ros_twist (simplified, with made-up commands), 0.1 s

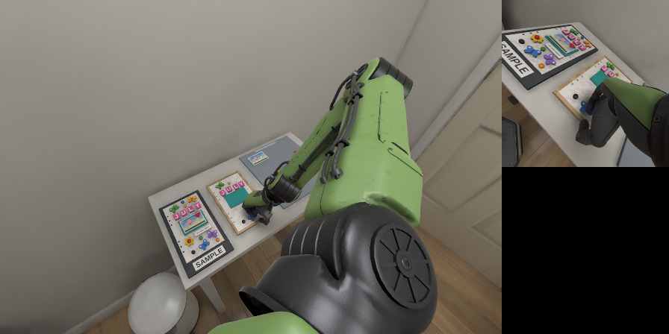R 301 -346 7, -20 7 -98, 98 -1 -20, 12, tips 17 28 107, 18 66 107, 6 44 74, -10 40 66. Base. Head -51 48. Camera 99 -61 662, 42 -52 -75, -78 -63 0

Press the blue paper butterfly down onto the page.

twist: {linear: {x: 0.002, y: -0.004, z: 0.002}, angular: {x: -0.04, y: -0.10, z: 0.00}}
gripper: {position: 0.012}
thumb: {thumb_x: 0.000, thumb_y: 0.000, thumb_z: 0.000}
index: {index_x: 0.000, index_y: 0.000, index_z: 0.000}
middle: {middle_x: 0.000, middle_y: 0.000, middle_z: 0.000}
ring: {ring_x: 0.000, ring_y: 0.000, ring_z: 0.000}
cmd_vel: {linear: {x: 0.000, y: 0.000}, angular: {z: 0.00}}
head: {pan: 0.00, tilt: 0.00}
